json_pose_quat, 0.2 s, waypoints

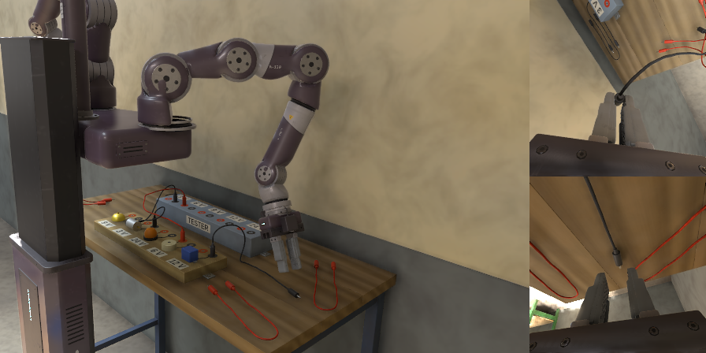R 235 -429 888, -11 -44 -89, 98 -22 -1, 27. L 163 438 1250, 54 -10 -83, -59 66 -46, 11. Base. Camera -512 -1049 1348, 70 67 -25, 70 -71 5
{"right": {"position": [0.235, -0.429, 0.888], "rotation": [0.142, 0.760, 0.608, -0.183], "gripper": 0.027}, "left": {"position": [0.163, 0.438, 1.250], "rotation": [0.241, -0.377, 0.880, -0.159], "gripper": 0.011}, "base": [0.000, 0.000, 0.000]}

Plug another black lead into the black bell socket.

{"left": {"position": [0.173, 0.409, 1.219], "rotation": [0.198, -0.430, 0.859, -0.192], "gripper": 0.000}}
